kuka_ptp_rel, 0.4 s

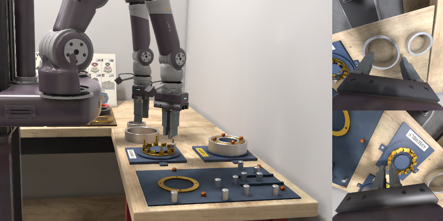R joints -27 20 32 106 -1 21 -17, 360 -37 93, 1 -1 -100, -71 71 -1, 15. L joints 11 16 34 124 1 7 -36, 309 237 80, 0 0 -100, 41 91 0, 73. Torso joints 715. Base. Camera 108 -1194 390, 20 96 -19, 98 -19 4

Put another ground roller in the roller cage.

R: PTP_REL {A1 -0.91, A2 1.44, A3 -0.11, A4 -1.54, A5 0.18, A6 0.03, A7 0.72}
R: GRIP(9.7)
L: PTP_REL {A1 0.04, A2 0.03, A3 0.00, A4 -0.03, A5 0.10, A6 0.01, A7 -0.13}
